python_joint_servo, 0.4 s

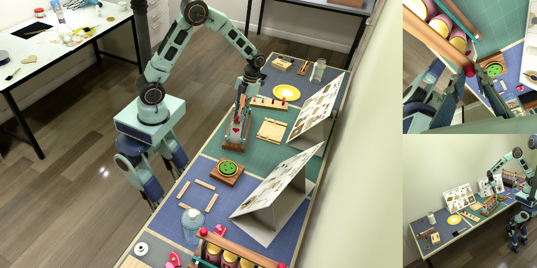R joints -51 28 -9 108 -7 59 152, 348 239 216, -7 -29 -95, 97 -26 1, 23. Torso joints 384. Base. Camera 702 -795 1141, -34 63 -70, 88 48 1
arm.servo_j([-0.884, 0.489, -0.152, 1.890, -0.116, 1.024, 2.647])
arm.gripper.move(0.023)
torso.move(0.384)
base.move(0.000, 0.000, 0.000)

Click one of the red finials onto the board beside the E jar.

arm.servo_j([-0.881, 0.506, -0.152, 1.893, -0.115, 1.005, 2.646])
arm.gripper.move(0.000)
